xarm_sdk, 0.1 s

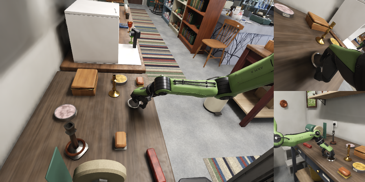R 482 -425 870, 0 0 -100, 62 -78 0, 11, tips 18 28 107, 17 66 108, 6 44 74, -10 41 66. Camera 603 131 1442, -14 -75 -64, -99 10 10
arm.set_servo_cartesian([482.0, -425.0, 870.4, -179.9, 0.1, 38.4])
arm.set_gripper_position(101)
arm.move_thumb(17.7, 28.1, 106.7)
arm.move_index(17.4, 65.5, 107.9)
arm.move_middle(6.4, 43.6, 74.2)
arm.move_ring(-10.0, 40.5, 66.3)

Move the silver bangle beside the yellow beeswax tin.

arm.set_servo_cartesian([482.0, -425.2, 860.2, -179.9, 0.1, 39.4])
arm.set_gripper_position(99)
arm.move_thumb(17.9, 28.7, 106.6)
arm.move_index(17.3, 65.7, 108.2)
arm.move_middle(6.4, 43.6, 74.3)
arm.move_ring(-9.9, 40.5, 66.5)
